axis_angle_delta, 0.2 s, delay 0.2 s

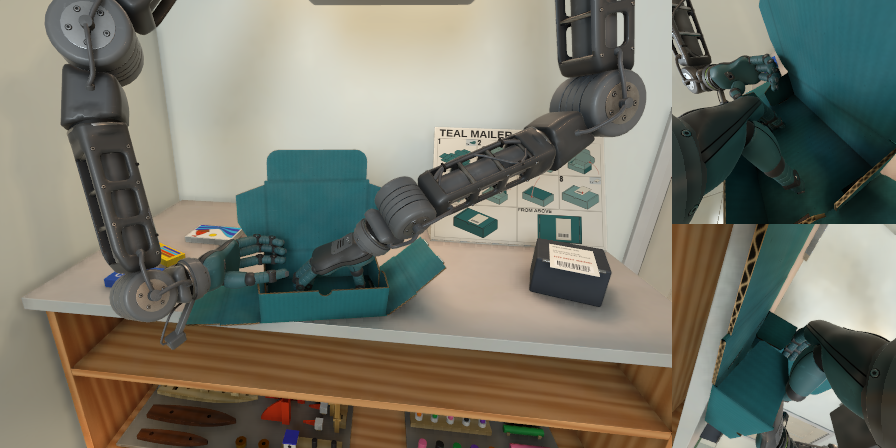R 154 -162 70, -32 94 -7, -95 -32 3, 48, tips 12 19 124, 19 79 126, 4 85 125, -12 88 121. L 135 -69 19, -23 -5 -97, -11 99 -2, 90, tips 15 7 124, 21 -96 127, 4 -101 125, -13 -101 122. Base. Camera 738 14 387, -92 -12 -36, -14 99 2

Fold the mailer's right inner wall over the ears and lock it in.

right position: -0.6 -0.1 -0.5; rotation: -0.33 0.88 0.34 1.2; gripper: 5.6; thumb: 0.4 -0.8 0.0; index: 0.1 0.3 -0.1; middle: 0.0 -0.4 0.0; ring: 0.0 -0.6 0.0
left position: -0.3 0.5 -1.1; rotation: 0.96 0.27 -0.02 2.8; gripper: 9.3; thumb: 0.0 0.0 0.0; index: 0.0 -0.4 -0.1; middle: -0.4 -0.4 0.2; ring: 0.0 0.0 0.0
base: 0.0 0.0 0.0
